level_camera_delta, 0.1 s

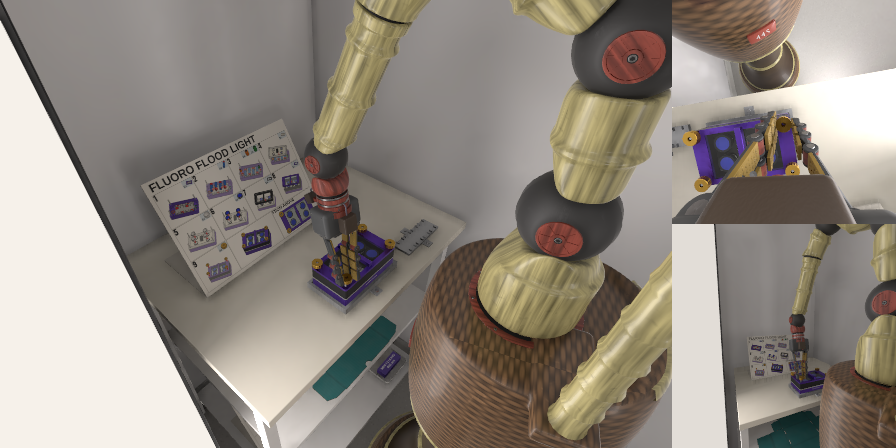R 20 663 597, 14 98 -15, -75 0 -66, 23. Base. Camera 775, 0 66 75, 100 0 0

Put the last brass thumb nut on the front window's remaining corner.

R500503500500500500491
